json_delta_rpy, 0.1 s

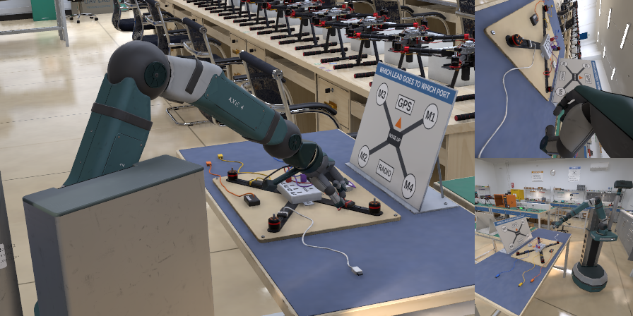R 40 -623 121, -46 -38 -81, 60 -80 4, 13, tips 17 27 106, 18 67 108, 7 44 74. Base. Camera -960 519 705, 73 -62 -30, -66 -75 -6

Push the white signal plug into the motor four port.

{"arm": {"position": {"x": -11.6, "y": 7.5, "z": 0.6}, "rotation": {"roll": -1.7, "pitch": 2.6, "yaw": 0.3}}}
